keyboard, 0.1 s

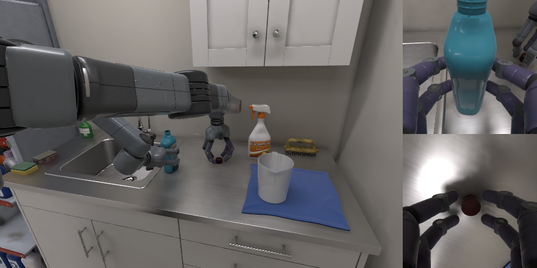R 61 520 918, 2 100 6, 98 -4 21, 34, tips 22 -25 176, 22 28 175, -22 28 175, -22 -28 175. L -161 459 859, 36 38 85, 92 0 -39, 47, tips 22 33 175, 22 -33 175, -22 -34 175, -22 33 175. Camera 548, -2 40 92, 100 4 0

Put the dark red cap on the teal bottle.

R> f2 x8 thumb 0 2 0 index 0 -1 0 middle 0 -1 0 ring 0 1 0 L> x15
